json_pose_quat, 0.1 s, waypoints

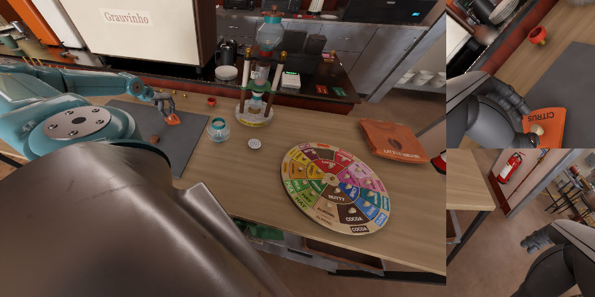R 328 -460 202, 0 0 -100, 94 -34 0, 96, tips 15 -12 123, 21 106 124, 4 106 125. L 267 688 61, 0 0 -100, -89 -46 0, 26, tips 15 -27 124, 23 -67 125, 7 -68 125. Base. Head 52 52. Camera 112 59 524, 39 49 -78, 78 -62 0
{"right": {"position": [0.328, -0.460, 0.202], "rotation": [0.001, -0.819, -0.574, 0.001], "gripper": 0.096, "thumb": [0.015, -0.012, 0.123], "index": [0.021, 0.106, 0.124], "middle": [0.004, 0.106, 0.125]}, "left": {"position": [0.267, 0.688, 0.061], "rotation": [0.001, -0.855, 0.518, -0.001], "gripper": 0.026, "thumb": [0.015, -0.027, 0.124], "index": [0.023, -0.067, 0.125], "middle": [0.007, -0.068, 0.125]}, "base": [0.000, 0.000, 0.000], "head": [0.902, 0.901]}

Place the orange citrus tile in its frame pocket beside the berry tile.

{"right": {"position": [0.327, -0.460, 0.202]}, "left": {"position": [0.268, 0.688, 0.058], "rotation": [0.001, -0.853, 0.523, 0.000]}, "head": [0.898, 0.901]}
